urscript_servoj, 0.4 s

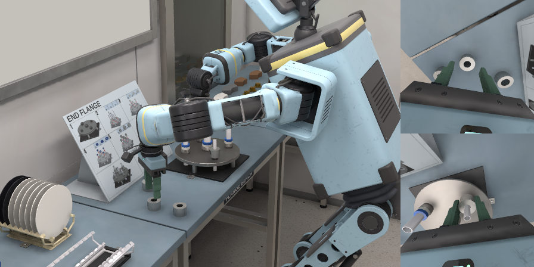R joints 115 20 -101 92 -92 78 -105, 504 -58 82, 0 1 -100, -5 -100 0, 34. L joints 126 65 -119 110 -93 69 -84, 453 365 63, 0 0 -100, 78 -62 0, 59. Torso joints 401. Base. Camera -411 1769 908, 42 -83 -37, -90 -45 -1
servoj([2.0085, 0.3447, -1.7691, 1.6064, -1.6075, 1.3582, -1.8281]) # right
rq_move(176) # right
servoj([2.2044, 1.1395, -2.0847, 1.9150, -1.6295, 1.2018, -1.4716]) # left
rq_move(119) # left
set_torso([0.401])
set_base([0.000, 0.000, 0.0000])

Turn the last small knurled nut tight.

servoj([2.0028, 0.3468, -1.7626, 1.6090, -1.6152, 1.3612, -1.3492]) # right
rq_move(197) # right
set_base([0.000, 0.000, 0.0001])
